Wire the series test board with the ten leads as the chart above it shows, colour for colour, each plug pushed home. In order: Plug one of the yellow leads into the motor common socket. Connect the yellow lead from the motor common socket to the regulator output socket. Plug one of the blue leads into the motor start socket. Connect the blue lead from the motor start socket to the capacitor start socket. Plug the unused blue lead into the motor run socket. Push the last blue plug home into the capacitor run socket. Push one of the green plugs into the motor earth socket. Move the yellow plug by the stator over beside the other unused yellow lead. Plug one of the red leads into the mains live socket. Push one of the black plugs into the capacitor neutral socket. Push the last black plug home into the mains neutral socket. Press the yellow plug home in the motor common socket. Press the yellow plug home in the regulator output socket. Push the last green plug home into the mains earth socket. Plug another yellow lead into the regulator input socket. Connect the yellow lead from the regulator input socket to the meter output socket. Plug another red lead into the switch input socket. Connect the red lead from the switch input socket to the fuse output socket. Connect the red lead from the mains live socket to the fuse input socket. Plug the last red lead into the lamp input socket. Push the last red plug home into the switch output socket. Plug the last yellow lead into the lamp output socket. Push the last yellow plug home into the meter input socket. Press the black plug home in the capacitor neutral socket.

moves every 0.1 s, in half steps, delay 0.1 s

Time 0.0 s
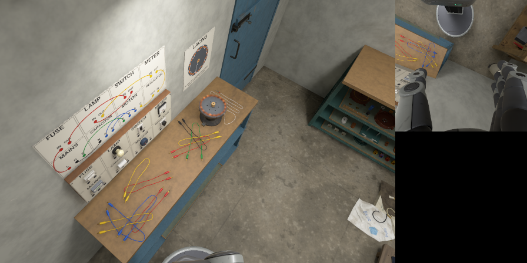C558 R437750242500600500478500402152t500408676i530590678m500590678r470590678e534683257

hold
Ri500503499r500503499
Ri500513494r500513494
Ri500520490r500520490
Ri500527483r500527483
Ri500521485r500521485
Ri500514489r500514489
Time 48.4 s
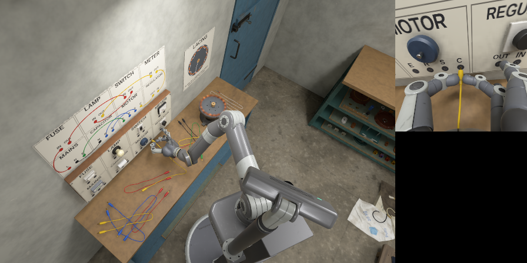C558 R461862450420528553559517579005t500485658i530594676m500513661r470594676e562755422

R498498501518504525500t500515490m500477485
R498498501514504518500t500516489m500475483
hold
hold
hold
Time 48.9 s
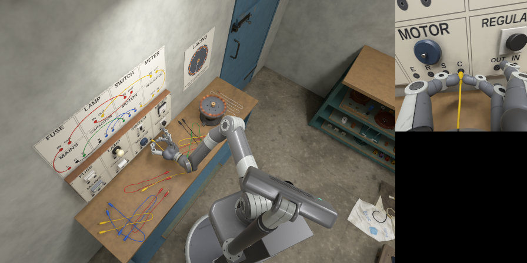C558 R461861450419508558558517579005t500485658i530594676m500513661r470594676e566771426

hold
R493500505499498498500
R488498509496498495500
R483498511495498493500
R483500511495498493500
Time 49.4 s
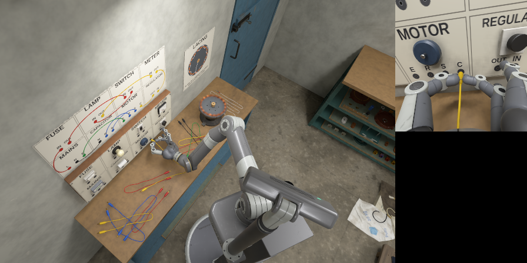C558 R460861451419509557558517580005t500485658i530594676m500513661r470594676e565770426

R482498514496498495500e482476492
R478498515496500495500
R481500512
hold
R487500510499498498500
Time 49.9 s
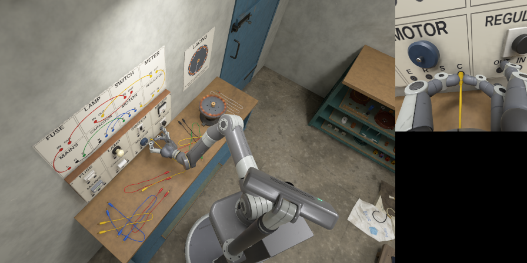C558 R458861452419515557559517579005t500485658i530595676m500513661r470594676e562765424

hold
hold
hold
hold
hold
R490500506t500509495m500484491
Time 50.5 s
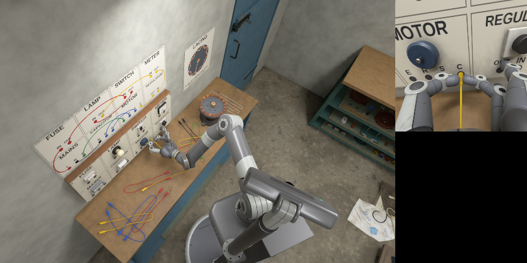C558 R458860452420516558560517578005t500485657i530595676m500513661r470594676e562765424

R491500506t500501500i500500501m500498500
R495500504t500499500i500499500m500501500
R498500501t500497500i500500499m500503500
R500502500t500496500i500500499m500504500
R503500497t500494500i500507497m500505500r500507497
R512496491t500496500i500517492r500516492
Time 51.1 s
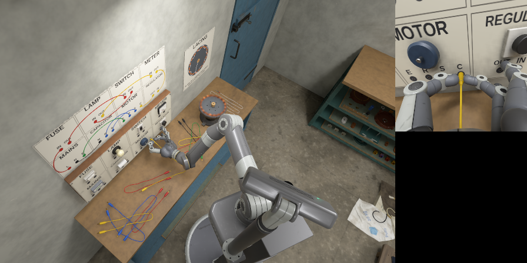C558 R458861452419515557559517579010t500483657i530595675m500516661r470594676e562765424

R520494486i500520489m500502499r500522488
R530488478500498500500i500519488r500519488
R539484468500496500500t500500501i500513490r500513490
R548482458501492497500e528468500
R554482451502488495500i500504496r500505496e529458497
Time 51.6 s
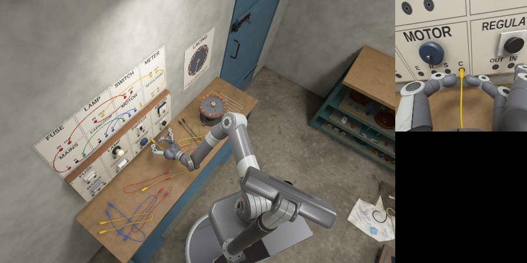C558 R464858447418516555558517580017t500479657i530620661m500519660r470618662e567761425

R553482445503480492500r500503497e525448492
R552484445505474490500r500505496
R546486452502470488500i500501499r500505496
R538488455502466488500r500505496
R528490457502466488500r500504496
